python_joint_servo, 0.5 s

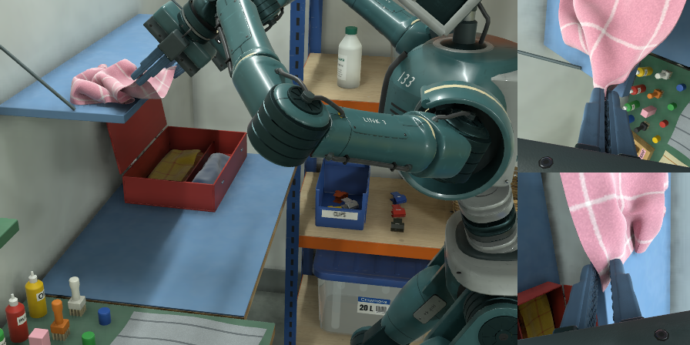R joints 123 29 -105 105 -114 62 -15, 567 -44 391, 80 18 -57, 56 13 82, 14. L joints 112 43 -79 104 -109 88 -31, 553 180 443, 74 0 -68, -68 0 -74, 2. Torso joints 382. Base. Camera 151 1265 799, 17 -89 -42, -98 -19 0
right.servo_j([2.147, 0.497, -1.828, 1.832, -1.994, 1.077, -0.264])
right.gripper.move(0.014)
left.servo_j([1.955, 0.752, -1.377, 1.806, -1.910, 1.532, -0.542])
left.gripper.move(0.002)
torso.move(0.382)
base.move(0.000, 0.000, 0.000)

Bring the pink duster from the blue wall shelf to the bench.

right.servo_j([2.146, 0.497, -1.828, 1.832, -1.996, 1.077, -0.261])
right.gripper.move(0.001)
left.servo_j([1.954, 0.753, -1.377, 1.806, -1.910, 1.532, -0.541])
left.gripper.move(0.000)
